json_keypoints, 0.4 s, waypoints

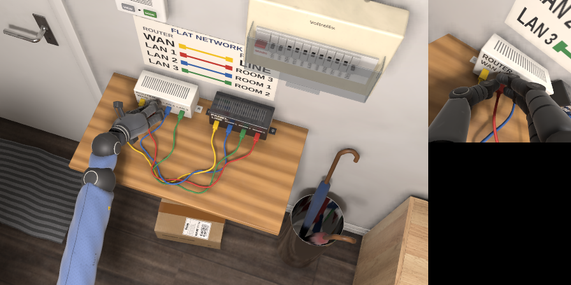R 762 -559 55, 75 -34 -57, -8 -90 43, 0, tips 0 -10 176, 15 2 175, -15 18 178. Base. Camera 34 -766 1432, 40 0 -91, 0 -100 0
{"arm": {"points": [672.1, -518.3, 123.4, 762.5, -550.0, 50.4, 760.9, -568.0, 59.0], "thumb": [0.0, -10.2, 175.6], "index": [15.2, 2.2, 174.9], "middle": [-15.2, 17.6, 178.4]}, "base": [0.0, 0.0, 0.000]}

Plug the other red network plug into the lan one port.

{"arm": {"points": [674.8, -518.9, 110.7, 772.2, -553.3, 48.8, 769.7, -570.9, 58.0], "thumb": [0.0, 7.6, 166.6], "index": [15.2, -5.6, 170.9], "middle": [-15.2, -2.5, 170.4]}}
